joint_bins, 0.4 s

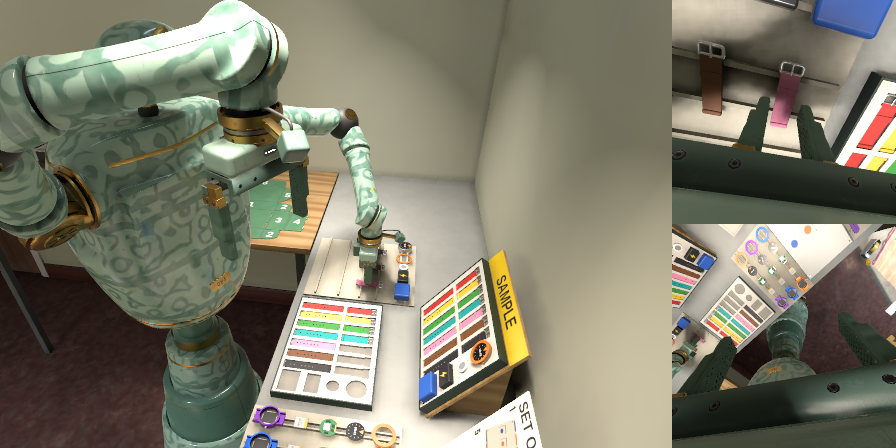R joints 142 22 -117 73 -89 122 -173, 463 -158 583, 3 0 -100, -10 -99 0, 110. L joints 62 73 -104 107 82 -63 85, 313 395 48, 0 0 -100, 40 -92 0, 31. Torso joints 472. Base. Camera 790 -491 885, -46 70 -55, 83 55 -1

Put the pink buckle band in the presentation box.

128 128 128 128 128 128 128 255 121 122 127 120 121 137 127 71 128 128 128 128
